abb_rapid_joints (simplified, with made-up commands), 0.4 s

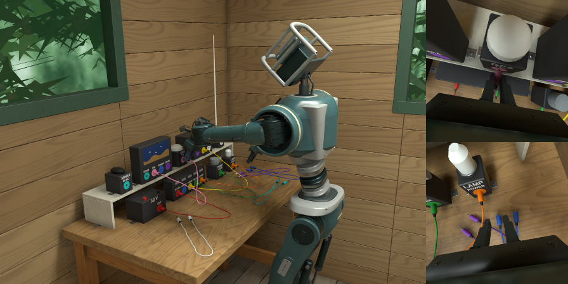R joints 56 76 -82 101 57 -41 39, 485 -419 888, 50 0 -86, 0 -100 0, 27. L joints 81 1 -90 59 56 -72 65, 629 -29 986, 49 1 -87, 2 -100 0, 13. Torso joints 465. Base. Camera -493 1423 1559, 53 -80 -26, -84 -55 -3
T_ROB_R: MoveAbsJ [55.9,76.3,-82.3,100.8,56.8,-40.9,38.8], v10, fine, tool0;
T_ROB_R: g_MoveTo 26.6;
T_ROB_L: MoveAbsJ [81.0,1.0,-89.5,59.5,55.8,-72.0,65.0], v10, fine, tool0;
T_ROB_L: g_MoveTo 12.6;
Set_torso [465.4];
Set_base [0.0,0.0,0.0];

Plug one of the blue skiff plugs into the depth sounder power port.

T_ROB_R: MoveAbsJ [55.9,75.8,-82.3,100.2,57.1,-40.9,38.3], v10, fine, tool0;
T_ROB_L: MoveAbsJ [80.8,-0.9,-89.0,53.6,55.8,-69.7,61.9], v60, fine, tool0;
T_ROB_L: g_MoveTo 0.2;
Set_base [-0.2,0.0,0.0];
